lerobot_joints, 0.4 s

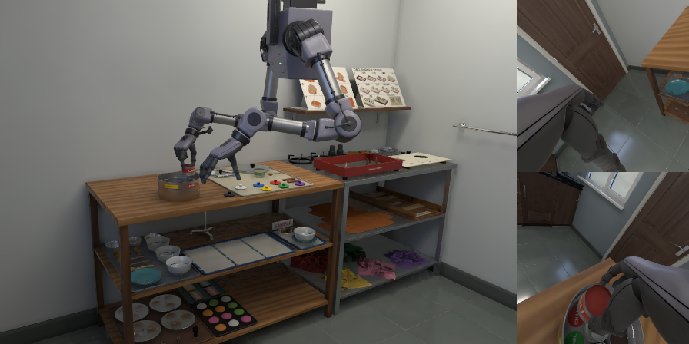R joints -1 -1 101 28 -76 -42, 435 -173 155, -7 8 -99, 73 68 1, 34, tips 14 13 124, 23 79 125, 5 45 63, -12 43 55, -28 40 51. L joints -26 24 126 12 -62 16, 354 346 232, 0 0 -100, -100 0 0, 96, tips 15 12 123, 26 -105 124, 5 -106 125, -16 -106 122, -40 -102 103. Torso joints 695. Base. Camera 538 1697 593, -22 -95 -24, -98 22 3
{"right_j1.pos": -0.7, "right_j2.pos": -1.3, "right_j3.pos": 100.7, "right_j4.pos": 28.0, "right_j5.pos": -75.8, "right_j6.pos": -42.2, "right_grip.pos": 36, "right_thumb_x.pos": 14.2, "right_thumb_y.pos": 13.0, "right_thumb_z.pos": 124.2, "right_index_x.pos": 23.4, "right_index_y.pos": 79.5, "right_index_z.pos": 125.4, "right_middle_x.pos": 5.0, "right_middle_y.pos": 45.1, "right_middle_z.pos": 63.0, "right_ring_x.pos": -11.8, "right_ring_y.pos": 42.8, "right_ring_z.pos": 55.4, "right_little_x.pos": -27.6, "right_little_y.pos": 39.6, "right_little_z.pos": 50.7, "left_j1.pos": -25.6, "left_j2.pos": 24.5, "left_j3.pos": 126.1, "left_j4.pos": 12.3, "left_j5.pos": -61.9, "left_j6.pos": 16.1, "left_grip.pos": 100, "left_thumb_x.pos": 15.0, "left_thumb_y.pos": 12.0, "left_thumb_z.pos": 123.1, "left_index_x.pos": 25.9, "left_index_y.pos": -105.4, "left_index_z.pos": 124.4, "left_middle_x.pos": 5.0, "left_middle_y.pos": -106.2, "left_middle_z.pos": 125.3, "left_ring_x.pos": -16.1, "left_ring_y.pos": -106.3, "left_ring_z.pos": 121.7, "left_little_x.pos": -39.7, "left_little_y.pos": -102.0, "left_little_z.pos": 103.2, "t1.pos": 695.3, "forward.pos": 0.0, "left.pos": 0.0, "turn_left.pos": 0.0}

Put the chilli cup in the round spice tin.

{"right_j1.pos": 0.7, "right_j2.pos": -2.5, "right_j3.pos": 97.5, "right_j4.pos": 27.0, "right_j5.pos": -74.1, "right_j6.pos": -43.2, "right_grip.pos": 20, "right_thumb_x.pos": 15.7, "right_thumb_y.pos": 28.2, "right_thumb_z.pos": 122.5, "right_index_x.pos": 22.5, "right_index_y.pos": 65.2, "right_index_z.pos": 122.8, "right_middle_x.pos": 5.0, "right_middle_y.pos": 44.3, "right_middle_z.pos": 63.7, "right_ring_x.pos": -11.6, "right_ring_y.pos": 42.0, "right_ring_z.pos": 56.0, "right_little_x.pos": -27.4, "right_little_y.pos": 39.7, "right_little_z.pos": 50.7, "left_j1.pos": -25.6, "left_j2.pos": 24.6, "left_j3.pos": 126.1, "left_j4.pos": 12.5, "left_j5.pos": -61.9, "left_j6.pos": 16.1, "left_grip.pos": 100, "left_thumb_x.pos": 15.0, "left_thumb_y.pos": 11.9, "left_thumb_z.pos": 123.1, "left_index_x.pos": 25.9, "left_index_y.pos": -105.4, "left_index_z.pos": 124.4, "left_middle_x.pos": 5.0, "left_middle_y.pos": -106.2, "left_middle_z.pos": 125.3, "left_ring_x.pos": -16.1, "left_ring_y.pos": -106.3, "left_ring_z.pos": 121.7, "left_little_x.pos": -39.7, "left_little_y.pos": -102.0, "left_little_z.pos": 103.2, "t1.pos": 695.3, "forward.pos": 0.2, "left.pos": 0.0, "turn_left.pos": 0.0}
